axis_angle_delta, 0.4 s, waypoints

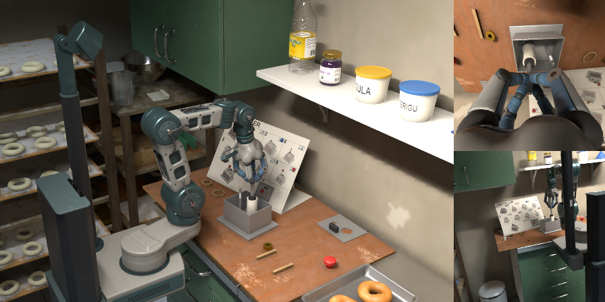R 502 49 213, 21 2 -98, 62 77 15, 8, tips 0 -12 156, 14 0 156, 0 14 156, -13 0 156. Base. Camera -459 -1307 1117, 48 76 -43, 85 -53 0

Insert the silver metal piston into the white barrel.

position: -0.1 0.0 -4.0; gripper: 0.0; thumb: 0.0 1.4 -0.8; index: -2.2 0.0 -1.3; middle: 0.0 -2.2 -1.3; ring: 2.2 0.0 -1.4
base: 0.0 0.0 0.0
